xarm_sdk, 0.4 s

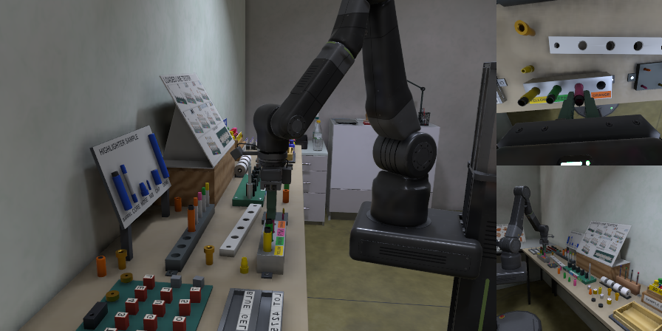R 346 228 94, 0 0 -100, 25 -97 0, 17. Base. Camera 54 1136 437, 35 -91 -23, -93 -36 0
arm.set_servo_cartesian([346.4, 228.2, 93.9, -179.8, -0.1, 14.2])
arm.set_gripper_position(134)
base.move(0.0, 0.0, 0.0)

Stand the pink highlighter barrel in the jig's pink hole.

arm.set_servo_cartesian([346.3, 228.0, 80.5, -179.9, 0.0, 14.2])
arm.set_gripper_position(258)
base.move(-0.1, 0.2, 0.0)
